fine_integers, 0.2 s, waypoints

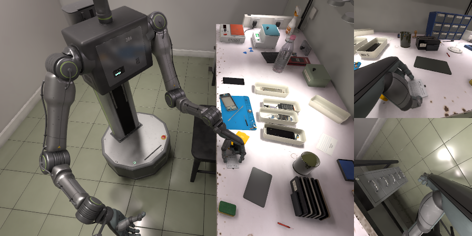R 686 -422 719, 65 72 -24, 4 -35 -94, 114, tips 18 -44 125, 25 155 125, 5 154 126, -15 155 122, -37 148 100. L 799 73 767, 41 -46 -79, -74 -67 1, 35, tips 18 -19 148, 18 -92 149, 7 -52 89, -12 -48 79, -26 -47 71. Camera 912 -456 1658, -44 47 -77, 74 67 -1
68607,-42203,71913,-18196,4276,-7035,11420,1795,-4362,12529,2499,15466,12537,455,15424,12602,-1509,15516,12164,-3673,14820,9999,79873,7332,76701,25036,-11112,8559,3523,1790,-1877,14792,1798,-9209,14915,749,-5152,8858,-1178,-4775,7860,-2553,-4674,7091

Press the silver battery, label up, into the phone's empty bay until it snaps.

68626,-42214,71872,-18194,4279,-7033,11420,1733,-4327,12491,2494,15388,12548,458,15424,12596,-1502,15568,12206,-3725,14949,9815,79870,7303,76447,25039,-11107,8523,3334,1814,-2144,14792,1798,-9003,14915,737,-5136,8887,-1184,-4779,7848,-2528,-4699,7086
